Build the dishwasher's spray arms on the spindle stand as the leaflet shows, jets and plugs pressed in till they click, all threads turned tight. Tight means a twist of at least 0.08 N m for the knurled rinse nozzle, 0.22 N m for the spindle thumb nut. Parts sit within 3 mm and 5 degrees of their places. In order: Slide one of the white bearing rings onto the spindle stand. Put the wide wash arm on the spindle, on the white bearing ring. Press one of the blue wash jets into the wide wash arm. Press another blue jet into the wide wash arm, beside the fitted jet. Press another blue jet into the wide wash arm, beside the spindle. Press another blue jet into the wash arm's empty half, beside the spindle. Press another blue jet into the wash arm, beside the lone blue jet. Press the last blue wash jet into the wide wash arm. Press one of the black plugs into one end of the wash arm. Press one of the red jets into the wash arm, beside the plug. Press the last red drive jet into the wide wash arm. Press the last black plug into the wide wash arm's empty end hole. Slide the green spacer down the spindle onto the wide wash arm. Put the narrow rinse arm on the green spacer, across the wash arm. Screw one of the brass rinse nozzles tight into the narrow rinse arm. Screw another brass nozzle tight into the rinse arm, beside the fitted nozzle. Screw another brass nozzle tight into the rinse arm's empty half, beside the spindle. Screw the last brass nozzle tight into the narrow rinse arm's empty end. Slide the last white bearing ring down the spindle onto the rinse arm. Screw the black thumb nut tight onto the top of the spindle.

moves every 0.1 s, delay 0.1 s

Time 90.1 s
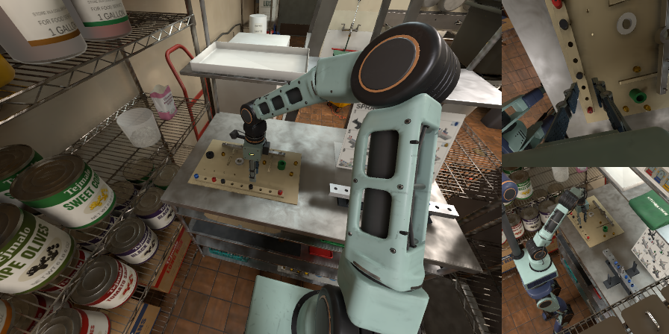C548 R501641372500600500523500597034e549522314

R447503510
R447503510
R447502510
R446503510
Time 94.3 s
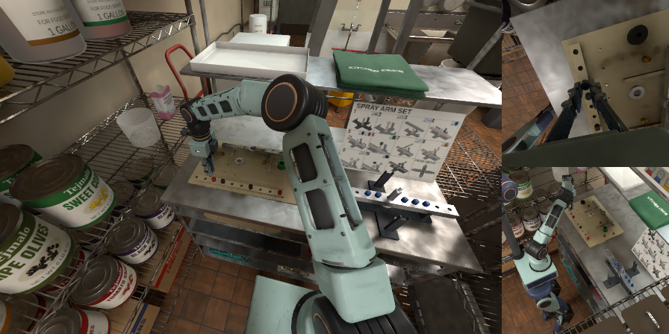C548 R461645380500600501523499597017e519541327

R552497490
R552497490
R552497491
R552497491
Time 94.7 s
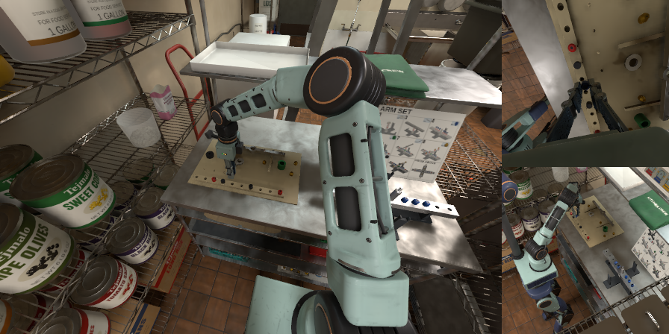C548 R484644376500600501523499597017e535530322

R553497491
R552496491
R552496491e530488484
R552497490
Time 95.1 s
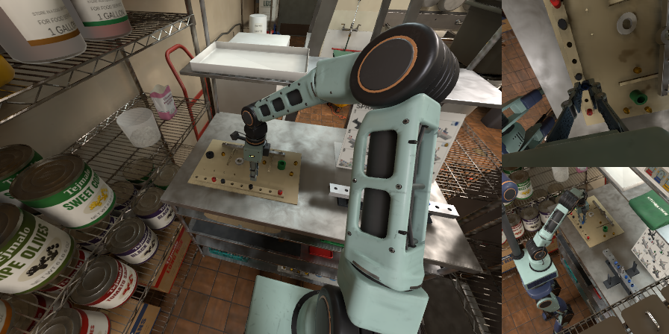C548 R507642372500600501523500597017e548522314

R553497490
R552497490
R552496491
R553496491
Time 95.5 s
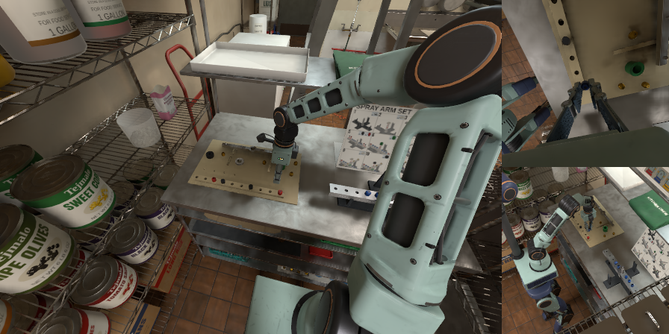C548 R530641367499600500523500597017e560517306

R553497491
R553497490
R552497490
R552497491
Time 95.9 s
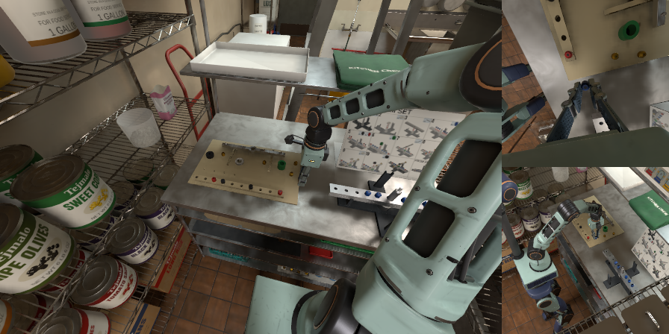C548 R553639363499600500523500597017e570514297

R552496491e520501484
R553496491e521502483
R552497490
R552497491
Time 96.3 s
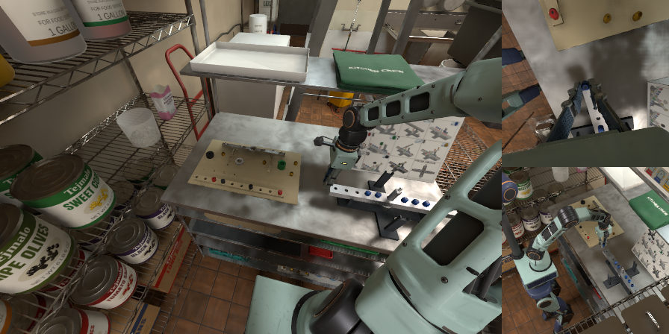C548 R576638359499600500523500597017e578514289

R551497491
R547497491
R536497494
R523498496
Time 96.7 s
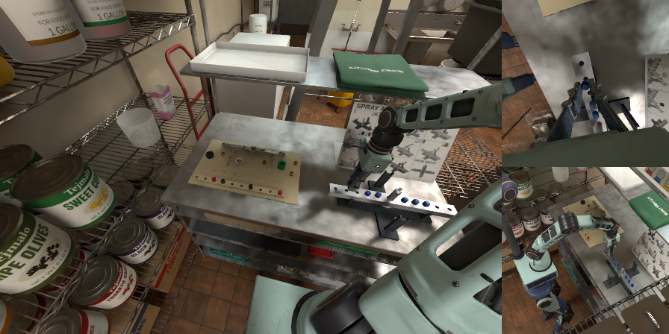C548 R597636355499600500523500597017e586516284

R510500498
R503500500
hold
hold
hold
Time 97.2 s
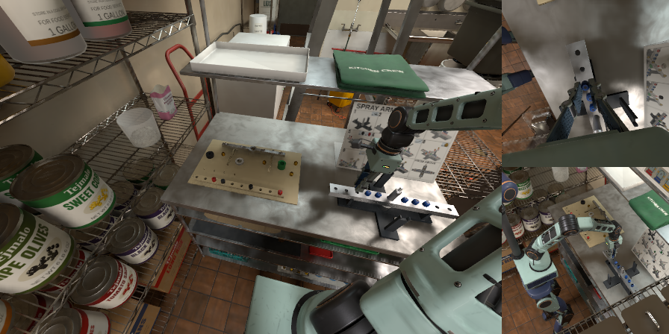C548 R602636354500600500523500597017e588517282

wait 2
R504504499
R508509498
R507510499
R503509499
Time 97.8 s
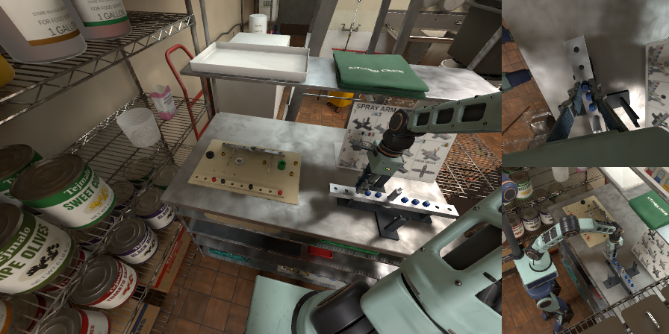C548 R604638354500600500523500597017e589518283

R500508499
R500506500
R500503500
hold
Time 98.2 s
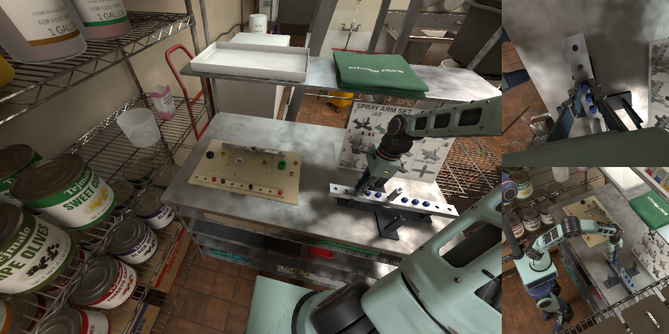C548 R604641353500600500523500597017e590519284

hold
hold
R500503500
R500506500
R500508500
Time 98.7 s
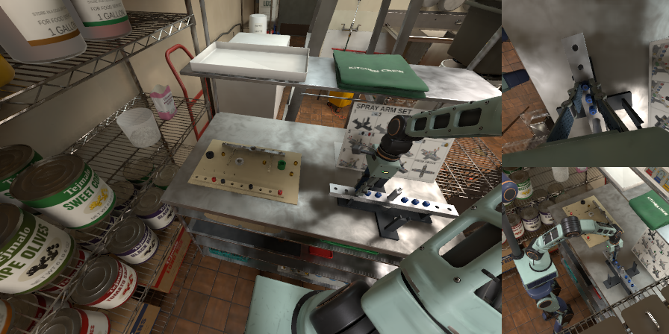C548 R604642353500600500523500597017e591519284

R500510500
R500510500
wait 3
R500506500
R500503500
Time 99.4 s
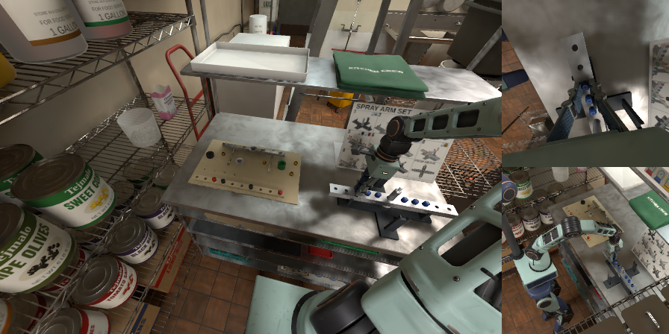C548 R604642354500600500523500597017e591520285

R500499500
R500496500
R500495500
hold
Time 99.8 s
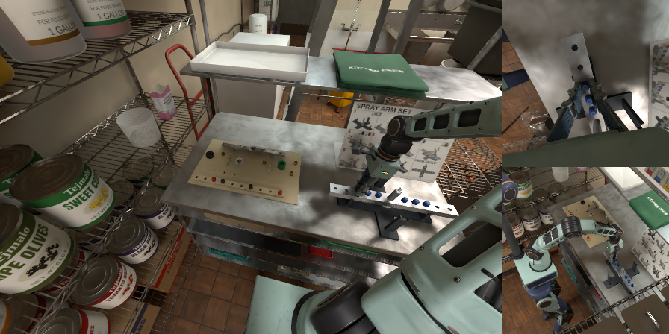C548 R604642353500600500523500597017e590519284

hold
hold
hold
R499499500500500500510
hold
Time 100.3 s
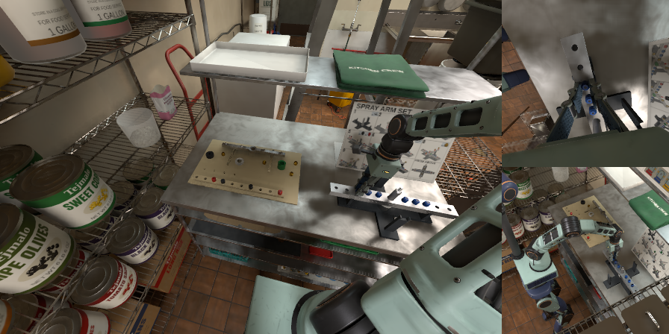C548 R604641353500600500523500597018e590519284

hold
hold
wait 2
R491491501500500500506
R480483503
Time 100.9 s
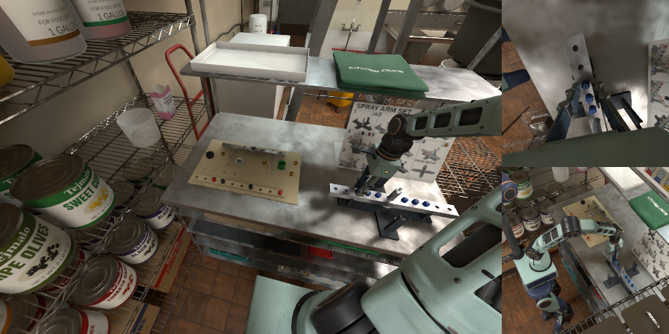C548 R604641353500600500523500597028e590519284

R464487505
R452497507
R447503508e483495512
R446504508e484497514
